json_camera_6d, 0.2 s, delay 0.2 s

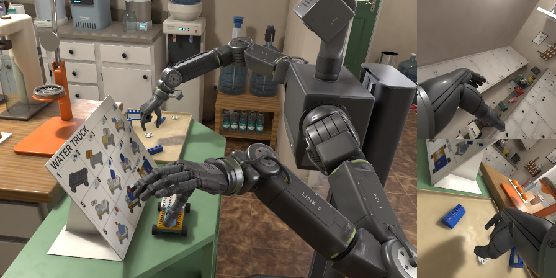R -220 -47 1385, -3 88 47, -83 23 -50, 26, tips 13 12 104, 13 66 105, 6 36 62, -8 33 55, -18 33 50. L -83 102 549, -71 66 -24, 36 63 68, 81, tips 13 10 103, 18 -89 104, 3 -90 105, -11 -90 102, -24 -88 86. Base. Camera 690, 4 -88 -47
{"right": {"position": [-0.220, -0.047, 1.385], "rotation": [0.550, 0.407, -0.729, -0.835, 0.235, -0.498], "gripper": 0.026, "thumb": [0.013, 0.012, 0.104], "index": [0.013, 0.066, 0.105], "middle": [0.006, 0.036, 0.062], "ring": [-0.008, 0.033, 0.055], "little": [-0.018, 0.033, 0.050]}, "left": {"position": [-0.083, 0.102, 0.549], "rotation": [-0.601, -0.401, 0.691, 0.362, 0.635, 0.683], "gripper": 0.081, "thumb": [0.013, 0.010, 0.103], "index": [0.018, -0.089, 0.104], "middle": [0.003, -0.090, 0.105], "ring": [-0.011, -0.090, 0.102], "little": [-0.024, -0.088, 0.086]}, "base": [0.000, 0.000, 0.000]}

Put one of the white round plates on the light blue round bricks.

{"right": {"position": [-0.239, -0.048, 1.434], "rotation": [0.579, 0.406, -0.707, -0.815, 0.243, -0.527], "gripper": 0.027, "thumb": [0.013, 0.012, 0.104], "index": [0.013, 0.066, 0.105], "middle": [0.006, 0.036, 0.062], "ring": [-0.008, 0.033, 0.055], "little": [-0.018, 0.033, 0.049]}, "left": {"position": [-0.083, 0.102, 0.550], "rotation": [-0.602, -0.400, 0.691, 0.362, 0.634, 0.683], "gripper": 0.081, "thumb": [0.013, 0.010, 0.103], "index": [0.018, -0.089, 0.104], "middle": [0.003, -0.089, 0.105], "ring": [-0.011, -0.090, 0.102], "little": [-0.024, -0.088, 0.086]}, "base": [0.000, 0.000, 0.000]}
